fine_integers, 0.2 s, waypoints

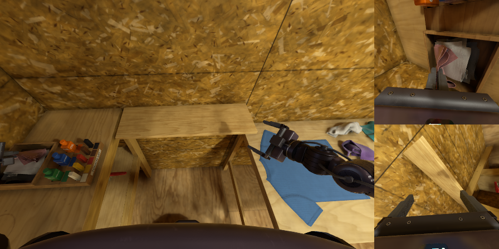R 468 -295 1134, 76 42 -50, -65 51 -56, 110. L 388 674 1119, 56 28 -78, -82 10 -56, 3. Base. Head 0 52. Camera 129 1 1636, 62 0 -78, 0 -100 0
46811,-29462,113413,-11930,17208,-1148,10996,38847,67359,111900,-17490,17667,-2793,316,0,0,0,2,9002

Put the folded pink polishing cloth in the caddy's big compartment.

46827,-29484,113404,-11913,17207,-1133,11000,37503,67911,110515,-17428,17686,-3003,0,-21,-17,-2,-11,9000
